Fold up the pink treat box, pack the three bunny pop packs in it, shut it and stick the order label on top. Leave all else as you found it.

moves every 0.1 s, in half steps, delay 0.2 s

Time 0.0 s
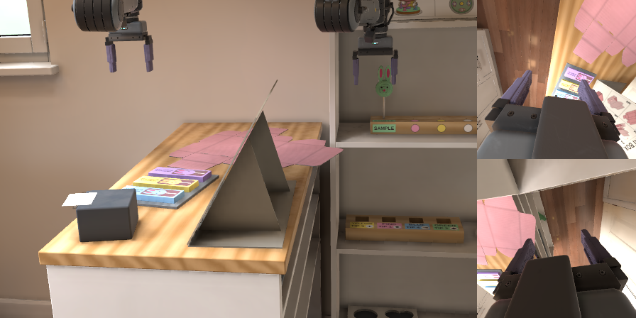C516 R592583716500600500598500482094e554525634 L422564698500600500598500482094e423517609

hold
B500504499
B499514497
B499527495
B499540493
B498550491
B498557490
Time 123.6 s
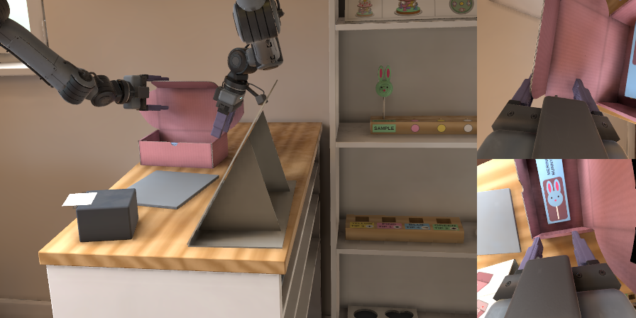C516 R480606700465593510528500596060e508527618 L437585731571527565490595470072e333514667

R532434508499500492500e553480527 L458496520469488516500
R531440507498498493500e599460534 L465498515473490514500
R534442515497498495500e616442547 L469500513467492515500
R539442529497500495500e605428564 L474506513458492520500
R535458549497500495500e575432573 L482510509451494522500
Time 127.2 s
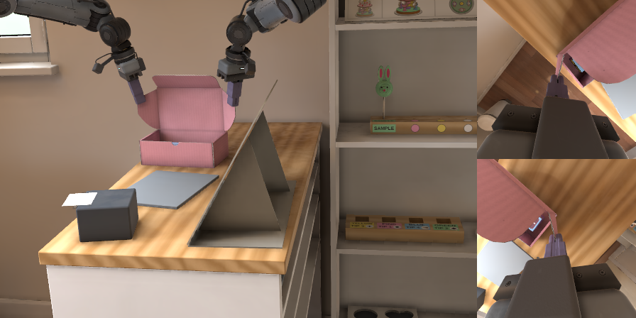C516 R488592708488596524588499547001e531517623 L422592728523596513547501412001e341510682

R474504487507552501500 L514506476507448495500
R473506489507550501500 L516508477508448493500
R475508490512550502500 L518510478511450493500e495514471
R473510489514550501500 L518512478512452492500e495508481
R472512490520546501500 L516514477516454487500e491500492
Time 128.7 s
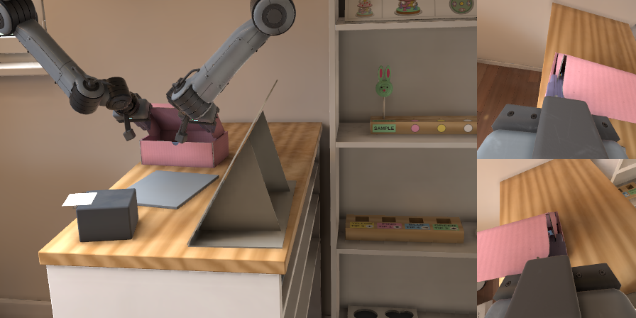C516 R474608696526552581594505467001e512524624 L427608710523552582597495476001e357522669

R500502503504500498500
hold
hold
hold
hold
R500500500500500500513
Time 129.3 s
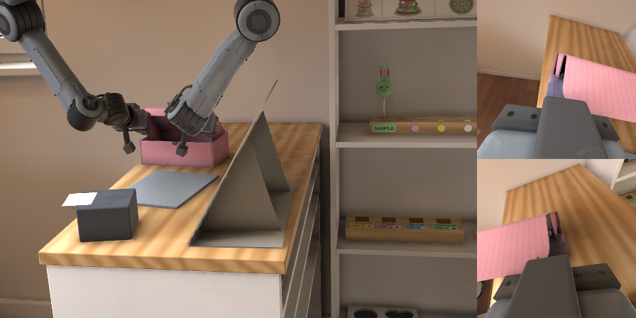C516 R474609696527547584594505467001e507526623 L427609710524547585597495476001e360523666

hold
hold
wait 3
R498500496
R493494477
R490486456
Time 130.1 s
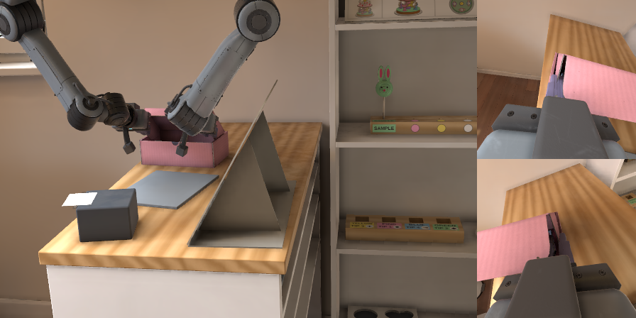C516 R474609696527547584594505467014e507526623 L427609710524547585597495476001e360523666

R503486448498498499500
R524486455494496498500e544494468
R540480463481494498500e577482465
R541466471470494502500e601466476
R529452483462496508500
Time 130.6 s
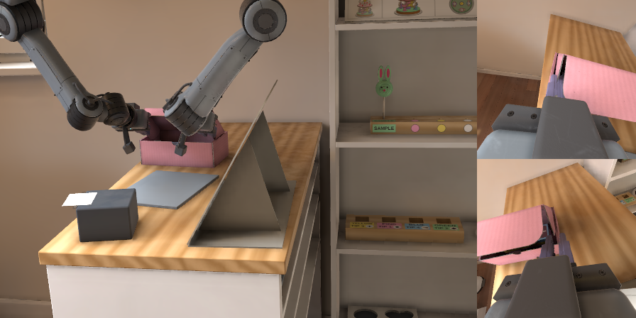C516 R476605684526551582595502469014e517524616 L427609710524547585597495476001e360523666

R513446490457496514500
R500454503462496515500 L500500500
R497466513469496516500
R493474518472496516500
R495476516476496514500e524484458
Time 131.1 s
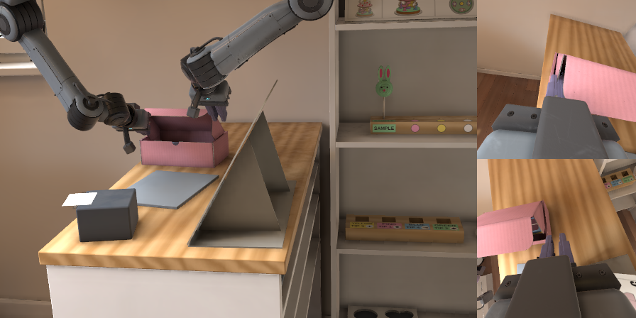C516 R481593682516578561596502472014e541512614 L427609710524547585597495476001e360523666

R493478518479496514500e498504442
R495482516479496514500e478520441
R499484514481496511500e465526451
R502490507487498507500e464524465
Re474516479
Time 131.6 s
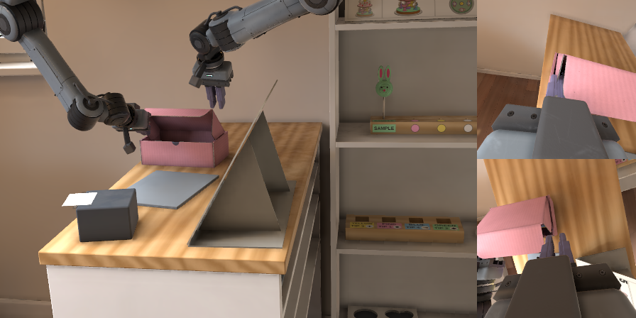C516 R480587687503590543596508475014e540513602 L427609710523547585597495476001e360523666

R502500501
hold
hold
R500504526497496507540
R501508550491494514540
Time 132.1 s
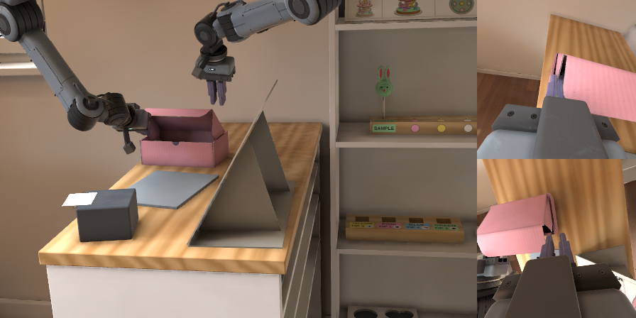C516 R480586687501592539596510475014e536515599 L427609710523547585597495476001e360523666

R502512558489494517540e438536532
R500514557489494517540
R496518556491494518540
R490526551493496518540
R486534546495496516540
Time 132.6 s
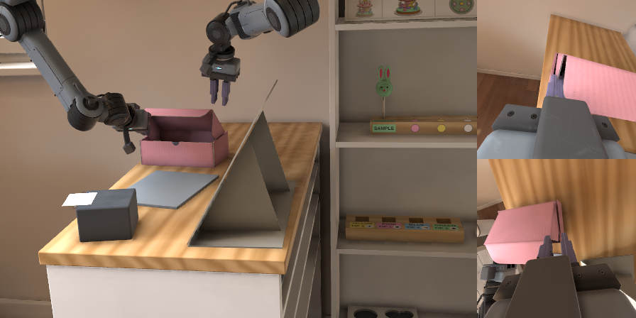C516 R480590702485594531595522479042e522523608 L427609710523547585597495476001e360523666

R483538540497496516540
R480538538499496514500
R480540535499498514500
R481538533499498514500
R480534528498498512500
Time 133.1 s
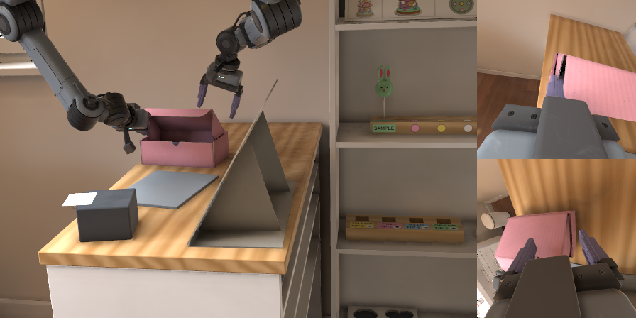C516 R476599713471592527592535481094e516524621 L427609710523547585597495476001e360523666

R483530517
R485526509500500497500
R490518502
R494514501
R501516493
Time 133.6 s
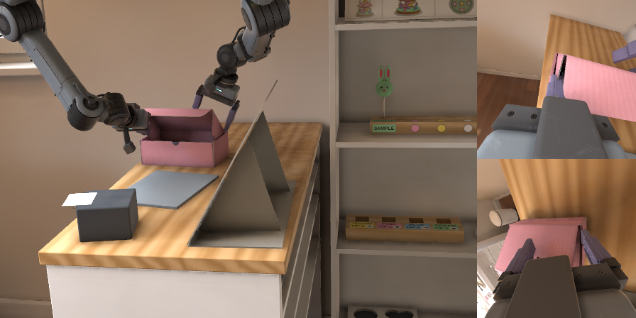C516 R471607718466590526590539482094e512523628 L427609710523547585597495476001e360523666

R502518488
R503518487
hold
R502518488
hold
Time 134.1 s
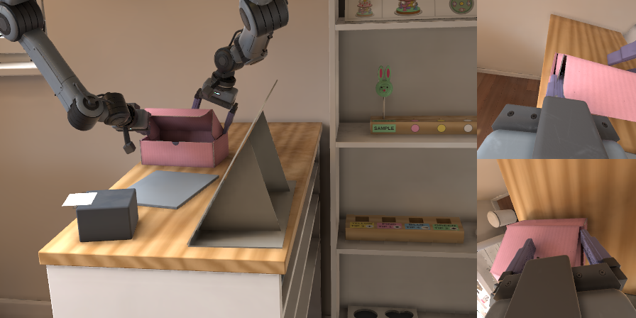C516 R471609718467590527591539482093e511523628 L427609710523548585597495476001e360523666

L500500500500500500513
hold
hold
hold
L499500492
L493494474503500500500
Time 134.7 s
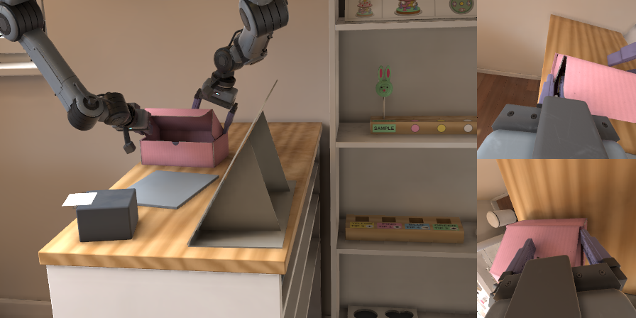C516 R471609718467591526591538482093e511524628 L427609711523547585597495476014e360523666

L484490456
L469490459500502503500
L454490478498504509500e449494490
L449480490486504511500e420478507
L454466494473504511500
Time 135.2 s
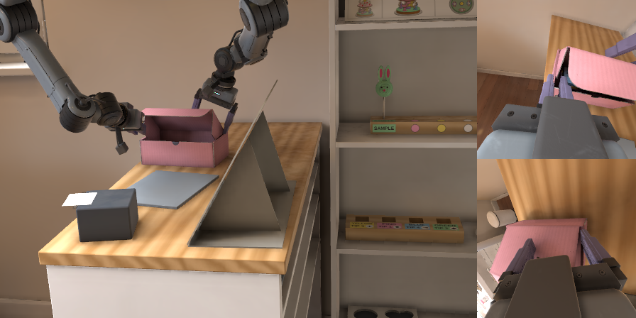C516 R471609718467591526591538482093e511524628 L420606703523548585597498475014e354523663

L467450499464504512500
L482444491456502513500
R502518488497500500500 L499442482456502510500
L511444480458502507500
R502518488498500499500 L529452477463504504500e454478484
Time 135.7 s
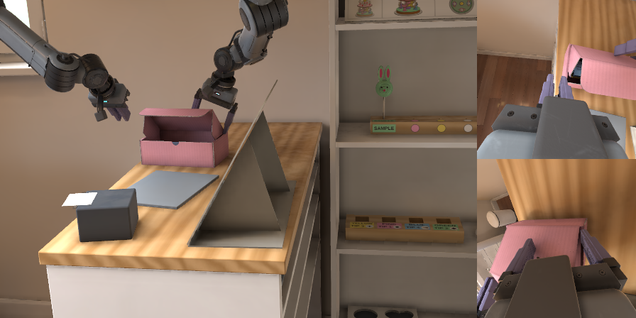C516 R471609718468591526591538482093e511523628 L413592701518578559596499472014e330509674

R502520488497502497500 L547464474470506499500e476506457
L561478469472508493500e499528448
L574494472476510488500
L582512469479510485500
L574526472482508488500
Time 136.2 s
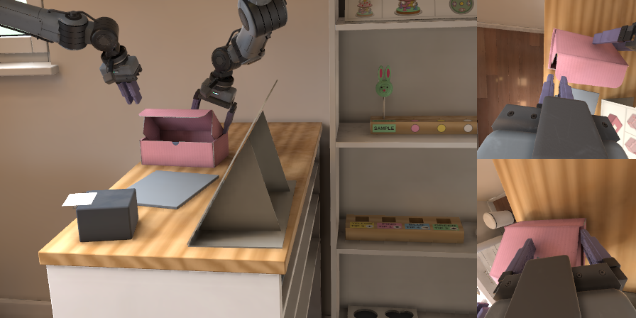C516 R471609718470592526591536480093e511524628 L429585694526590536593487467014e327512664

L555532480483506492500
L531522487489504494500
L513510493
R500518487 L503504497
hold
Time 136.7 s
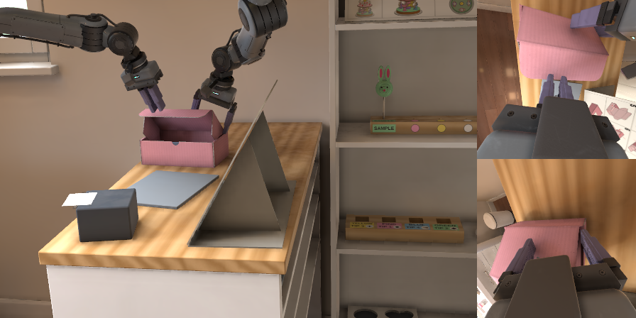C516 R471609718470592526591536480093e511524628 L439590691532591526591478465014e336519658

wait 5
L498502496
hold
hold
hold
L500524500497502500500
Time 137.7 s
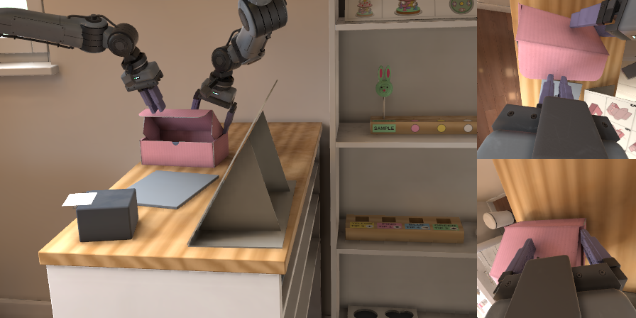C516 R471609718470592526591536480093e511524628 L439590691532591526591478465014e336519658

L500546503
R500518487499498502500 L502548507e514502511
L504542511
L506538518
R500518487499500502500 L508534522
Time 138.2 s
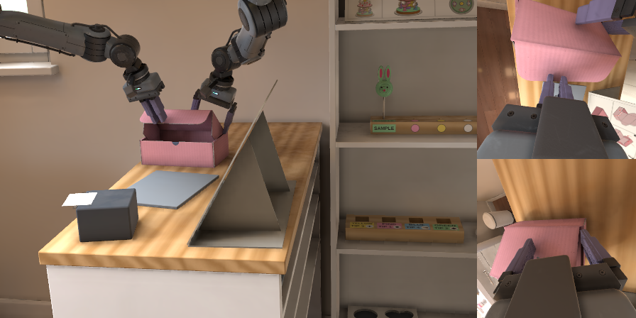C516 R471609718470592525592535481093e511524628 L440601693532591525591477465014e339520660

L508526525
L506518521
L504510514
L502504507
hold
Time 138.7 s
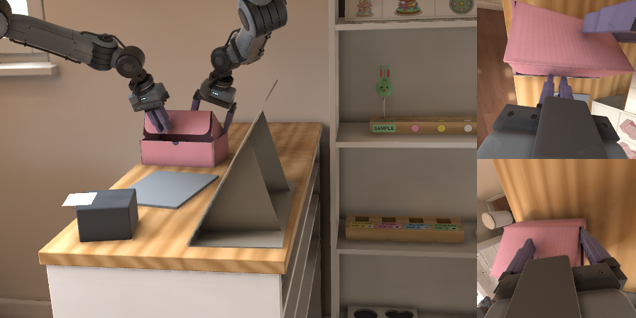C516 R471609718471592526592535481093e511524628 L442606699532591524591477465014e344521661

hold
R500520487497500495500 L500510497500500500516
R499524489494502488500 L498518496
R500524490495502491500 L499518494
R500522490496502492500 L499516494
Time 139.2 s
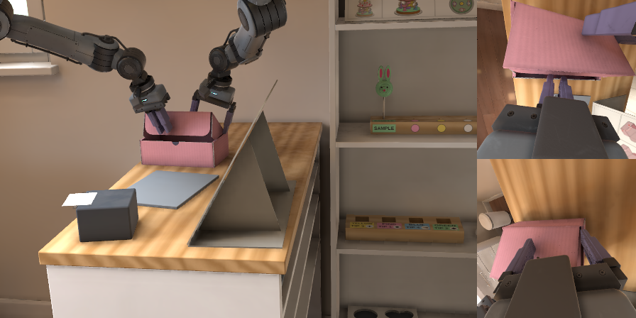C516 R471610718476594525593530480093e510524629 L442608699532591524591477465014e345522661

R500522490496502492500 L499516494
R502522488495502493500 L499516494
R502522488495502493500
R502522488496502492500 L499502494
R500522490496502492500
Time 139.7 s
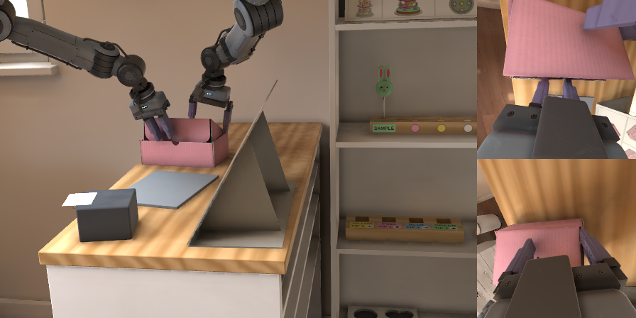C516 R470611719485596522595520477093e508523631 L442612698532591524591477465030e346522661

R500522490496502492500 L498500493
R502522488496502492500 L498498490
R502522488496502492500 L494494485
R500522490495504493500 L486480473
R502520491495504493500 L474464459e456486490
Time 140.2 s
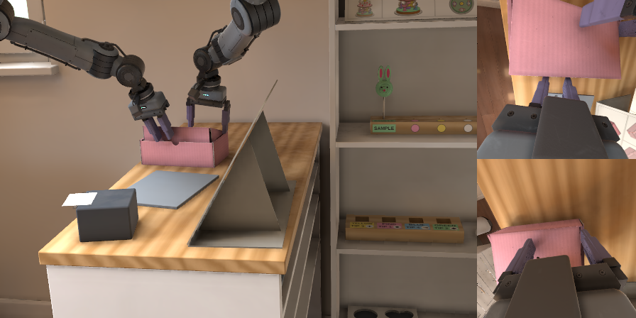C516 R470612719493598520596511476093e506523633 L441611696532591524591477465030e345522660

R502520491498504493500 L453450447498500499500e430474487
R501518493498502493500 L437440438497500495500
R501518493497502495500 L428452414490504487500
R501516493497502497500 L430472389484506479500
R501514493498502499500 L433482376480506474500e407436466
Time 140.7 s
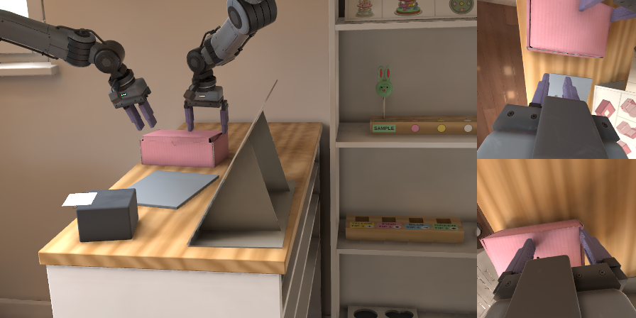C516 R470613719502598518597503474094e504522636 L428598680537590521589472465030e325514654

R501514493498502499500 L435484373477506471500
L435486373477506471500
R501514493500502500500 L438490370477508471500
L445498368478508470500
L452508369478506470500
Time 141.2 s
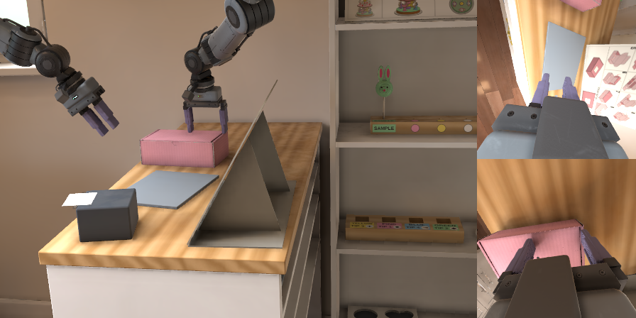C516 R470614719504599517597501474094e503522637 L410594646560580500576443469030e303496646

L460516362477506471500
L466520364477508471500e504508473
L469524364478508470500e515522471
L469524370479506472500e524532468
L476520390482506478500
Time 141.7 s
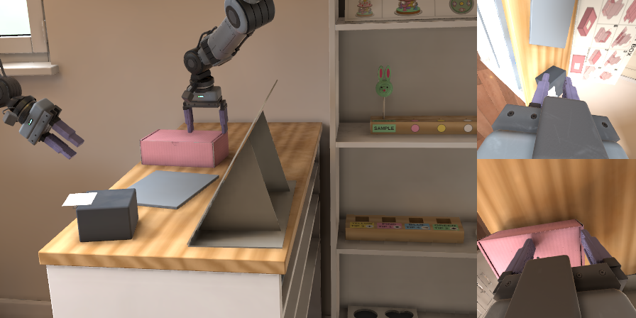C516 R470614719504599517597500474094e503522637 L398598609579558481554419479030e302495637

L484514425487504484500
L490508456490502490500
L495504478
hold
L500500497
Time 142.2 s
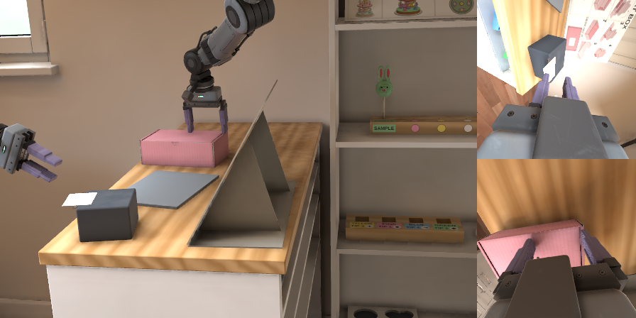C516 R470614719504599517597500474094e503522637 L394602590586544473542410487030e307500631

hold
hold
R498498496 L511524493496500486500
R497482500499498502500 L523546488491500472500
R502464501502492501500 L534546486491500472500
R500456500503486500500 L535538492494500479500
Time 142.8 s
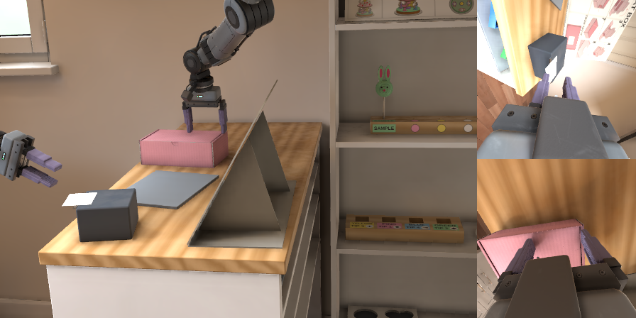C516 R470611719504599516597500476094e503522637 L397608588591531471530405491030e314508630

R498472493504472501500 L533526488496500489500
R496488492505458504500 L532514490
R496496489505452504500e536490501 L518506494
R495496491506452502500
R498496490506454502500 L499502502
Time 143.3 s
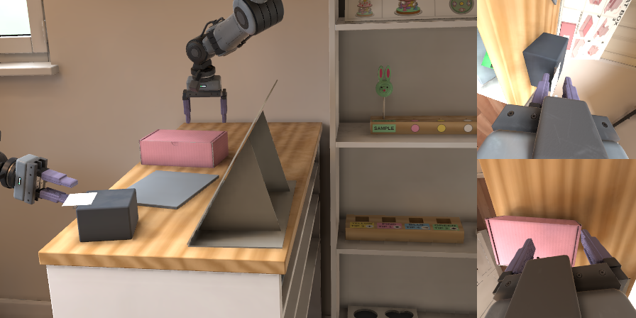C516 R469605717496598521600502510094e510522634 L405612586593524471523403493030e327517627

R496496489503460503500
R498498493502474501500
R498500499502488501500
R499500502502496501500
hold
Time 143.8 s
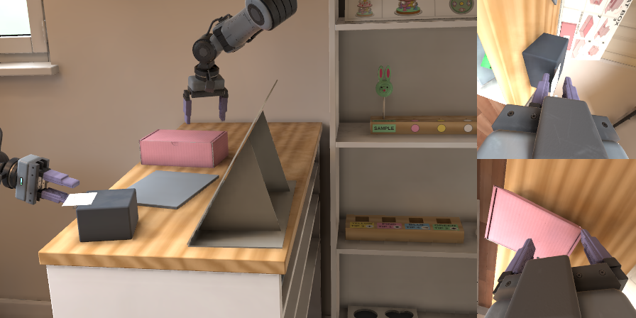C516 R468605715489597521594503535094e516520634 L405613586593524471523403493030e327517627

R500500500
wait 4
L500500503
hold
hold
hold
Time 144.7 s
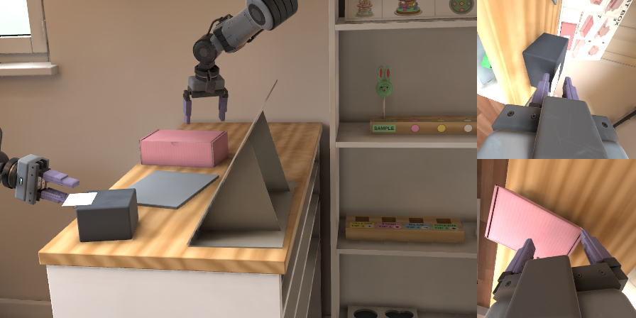C516 R468605715489597522594503535094e516520634 L404613586593524471523403493030e326517628

L500500500500500500470
hold
hold
hold
hold
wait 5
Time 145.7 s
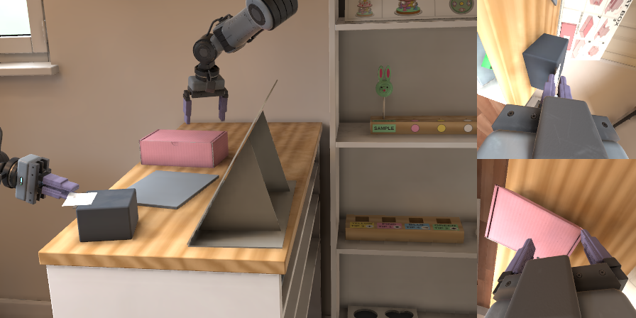C516 R468605715489597522594503535094e516520634 L404613587592524471524403493000e326517628

R500500500500496500500 L501500498502500501500
R499498494503480500500 L501500498511500506500
R499496489504462501500 L501498498521500512500
R497496487506452502500 L503496497526500516500
R497496487506452502500 L501496498527498517500
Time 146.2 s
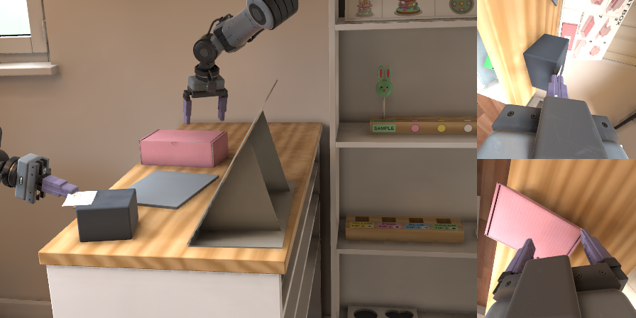C516 R468604714486597522589502545094e519519635 L404613586592529472527404488000e323514627

R499496486506452502500 L503496497527498517500
R497496487506452502500 L501494496526498516500
R497496487504452501500 L501490496521498515500
R497496487504454501500 L498488496516500513500
R499496486506454502500 L495480496501500506500
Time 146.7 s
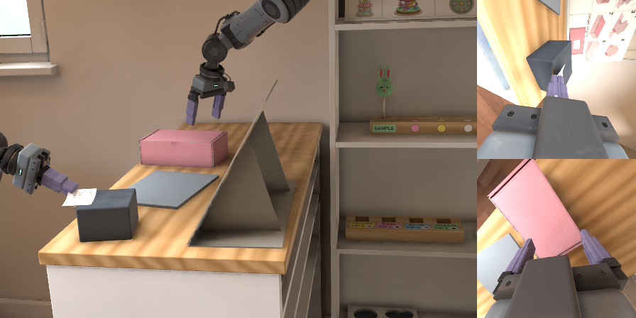C516 R467603711474595517555500583094e525515637 L404611586585550486543417464000e316508621

R499496486505456504500 L492470501483500499500
R498496493503472503500 L489468504473502496500
L489470507474502494500
L495480503483500496500
L498490499491500498500
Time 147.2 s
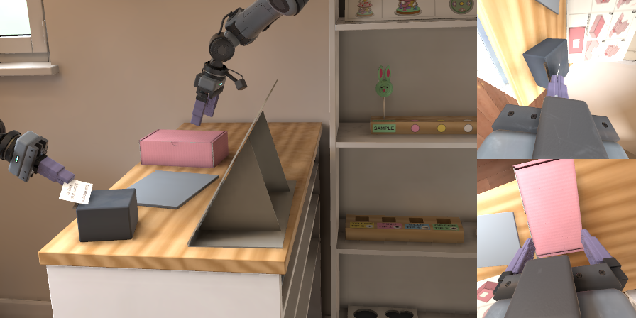C516 R467602708468594512528497596094e528512640 L402603586585548478543413475000e310503626

hold
hold
hold
R500500500500500500460 L511496537500490497500e498500509
R500500500500500500460 L523492580498478499500e494496511
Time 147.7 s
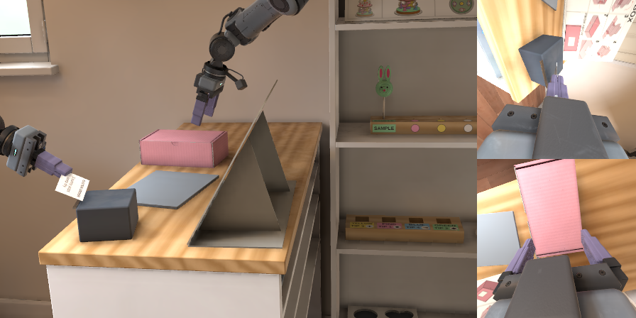C516 R467602708468594512528497596094e527512640 L402602586585546476542412479000e310503626

R500500500500500500460 L532490613498470499500e493494505
R500500500500500500460 L536488627498464499500e496496502
R500500500500500500460 L539486637498460499500
R500500500500500500460 L539486640498460499500
R500500500500500500470 L539488637497460497500
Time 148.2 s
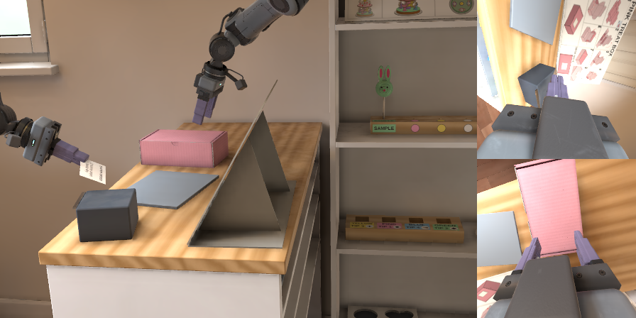C516 R467602708468594512528497596054e528513640 L410599613589545498545411491000e308502628

L539488637498460496500
L543494635498462499500
L546500635498462499500e538536497
L550506633498462499500e552544499
L551512631498462499500e565548496
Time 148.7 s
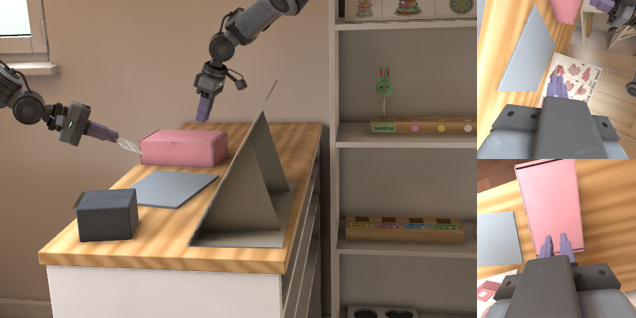C516 R467602708468594512528497596017e527513640 L423597654584544533542410512000e315508626

L552516630498462499500e577552498
L552518630498462499500e586552502
L552518627498462499500e596550508
R497502500 L550518623498462499500e604544515
R485510503 L546522612496466499500e605536520
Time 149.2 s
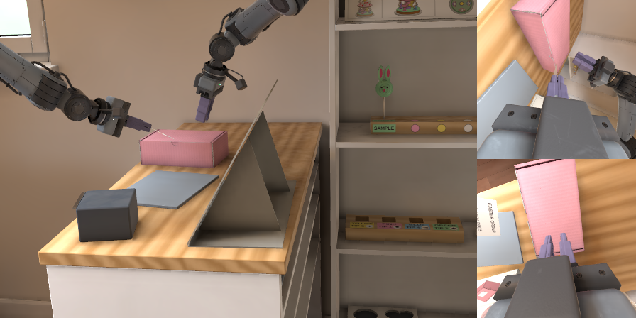C516 R467602708468594512528497596017e527513640 L437601691567543560533410527000e337522627

R468518508 L537528594497472500500e599528524
R460522511 L520536555500482500500e573518521
R464524509 L506538518
R472534506 L498526499
R483540505
